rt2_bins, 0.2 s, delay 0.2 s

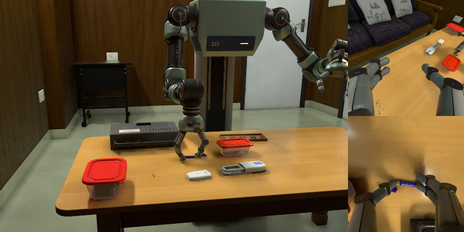R 487 -268 17, 0 -1 -100, 6 -100 1, 43, tips 0 -31 145, 12 29 147, -12 30 147. L 541 236 243, 64 -53 -56, -64 -77 0, 68, tips 0 43 146, 12 -42 147, -12 -43 147. Base. Camera 1504 -512 420, -95 17 -24, 18 98 0

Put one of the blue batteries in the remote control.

0 128 128 128 128 128 128 179 128 124 128 128 126 128 128 131 128 128 128 128 128 128 128 117 128 128 128 128 128 128 128 128 128 128 128 128
